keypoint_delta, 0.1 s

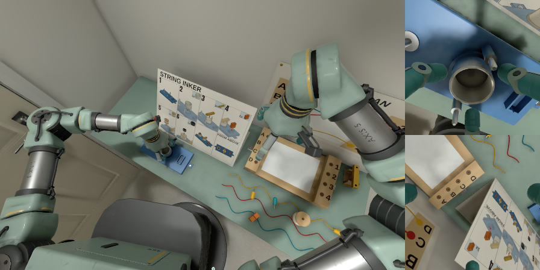R 157 463 199, 0 100 0, -99 0 16, 123, tips 0 -69 147, 60 35 147, -60 35 147. L -227 733 275, 2 100 2, 87 -2 50, 60, tips 0 38 146, 33 -19 146, -33 -19 147. Base. Camera 793, -7 91 42, 100 8 0

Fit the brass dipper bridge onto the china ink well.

R543522492485499501517499501t500505500i490495500m510495500 L501438500493501502506500498t500500500i500500500m501501500 B500500500
